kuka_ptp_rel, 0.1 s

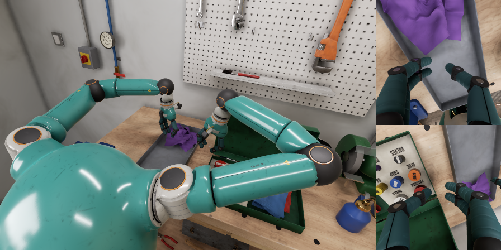R joints 118 100 -76 129 115 -80 -14, 384 -248 163, 12 20 -97, 32 92 22, 25, tips 0 -22 146, 12 21 147, -12 20 147. L joints 115 34 -70 87 -83 91 -41, 485 -43 108, 3 -7 -100, -49 -87 5, 25, tips 0 22 146, 12 -20 147, -12 -20 147. Torso joints 428. Base. Camera -231 -333 665, 80 23 -55, 30 -95 5

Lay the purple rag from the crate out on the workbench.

R: PTP_REL {A1 -0.15, A2 -0.32, A3 0.01, A4 -0.14, A5 0.11, A6 0.37, A7 3.88}
R: GRIP(25.3)
L: PTP_REL {A1 -0.34, A2 -0.02, A3 -0.10, A4 -0.12, A5 -0.47, A6 -0.04, A7 -4.31}
L: GRIP(25.1)
